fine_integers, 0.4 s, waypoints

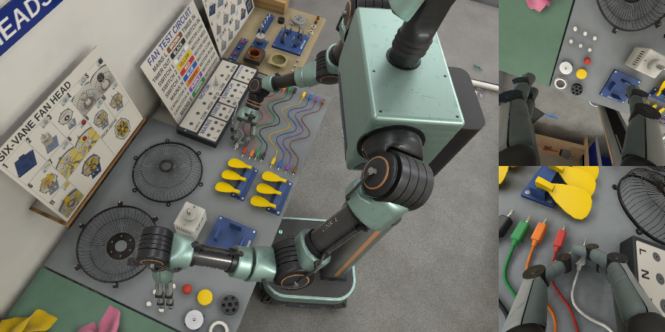R 387 -276 821, 30 69 -66, 94 -10 32, 0, tips 0 -10 142, 12 -6 140, -12 10 147. L 530 340 1079, 0 0 -100, 0 -100 0, 126, tips 0 75 145, 12 -74 147, -12 -74 147. Base. Camera 356 581 2070, -1 -51 -86, -100 -5 5
38676,-27600,82053,-18232,-18796,-11091,0,0,-993,14226,1151,-605,14044,-1151,1033,14682,52983,34029,107949,31414,-3,-37,12610,0,7514,14544,1151,-7408,14653,-1151,-7408,14653,0,0,0

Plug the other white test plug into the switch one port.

38736,-28247,85109,-18123,-19106,-10946,0,0,1377,12884,1151,-1791,13342,-1151,-1961,12981,52971,34031,107954,31417,-3,-42,12610,0,7516,14543,1151,-7410,14652,-1152,-7410,14652,1,1,1
